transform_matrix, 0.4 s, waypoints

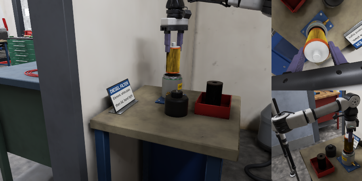R 722 440 222, -1 0 -100, -78 63 0, 55. Base. Camera -194 339 324, 92 27 -30, 28 -96 -1
matrix: -0.627 -0.779 -0.007 0.722 -0.779 0.627 -0.001 0.440 0.005 0.005 -1.000 0.222; gripper: 0.055
base: 0.000 0.000 0.000

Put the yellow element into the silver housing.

matrix: -0.627 -0.779 -0.005 0.722 -0.779 0.627 0.001 0.441 0.002 0.005 -1.000 0.179; gripper: 0.052
